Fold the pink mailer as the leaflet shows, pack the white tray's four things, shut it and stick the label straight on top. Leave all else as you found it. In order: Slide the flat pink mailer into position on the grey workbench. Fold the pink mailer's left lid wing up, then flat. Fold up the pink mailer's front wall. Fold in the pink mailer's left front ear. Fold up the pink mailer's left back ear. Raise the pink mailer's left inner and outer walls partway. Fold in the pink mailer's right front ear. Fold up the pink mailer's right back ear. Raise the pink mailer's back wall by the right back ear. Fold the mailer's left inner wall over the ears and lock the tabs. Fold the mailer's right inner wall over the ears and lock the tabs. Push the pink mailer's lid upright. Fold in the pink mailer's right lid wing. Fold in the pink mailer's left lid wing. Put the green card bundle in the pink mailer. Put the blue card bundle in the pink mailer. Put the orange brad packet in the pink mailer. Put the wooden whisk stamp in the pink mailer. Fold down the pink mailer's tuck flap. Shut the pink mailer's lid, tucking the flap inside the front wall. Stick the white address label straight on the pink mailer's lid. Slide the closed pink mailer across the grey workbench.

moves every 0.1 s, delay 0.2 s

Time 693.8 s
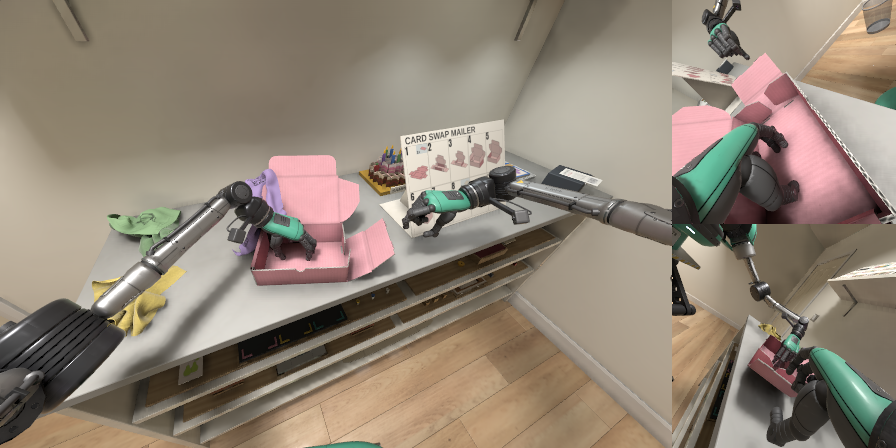C541 R549596353450586493414450488045t518509618i517590621m505546595r490540566l479539560e604542286 L472619352501600501401501490053t516480623i524413625m506412625r490459564l479461558e417574276 E494533

Rt499493499i504503499m501527502
Rt500497499m501511499
Rm501505500
Rt500499500
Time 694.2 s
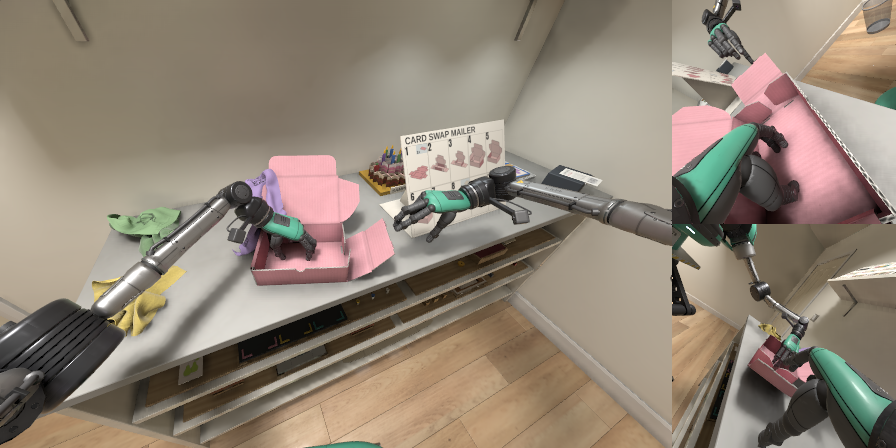C541 R549596353450586493414450488096t516489623i523604625m506603625r490540566l479539560e604542286 L472619352501600501401501490053t516480623i524413625m506412625r490459564l479461558e417574276 E494533

L494511498
L492507496499500501500
R498500501 L491503496
R498500501 L492500497
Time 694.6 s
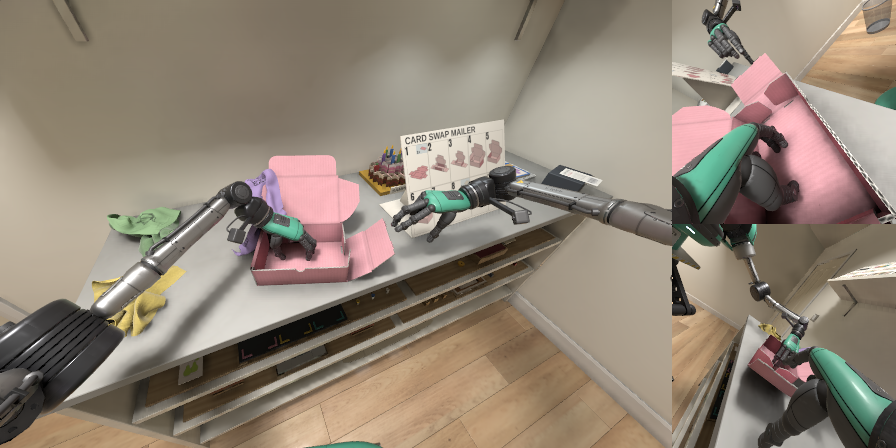C541 R549596353450586493414450488096t515487623i524603625m507607625r490540566l479539560e604541286 L472619352500600501401500490056t515483624i524412625m506412625r490459564l479461558e416574275 E494533

L495498498
Lm500501501
Lt500502500i500500501m500499501r500500502l500500501
Li500499500
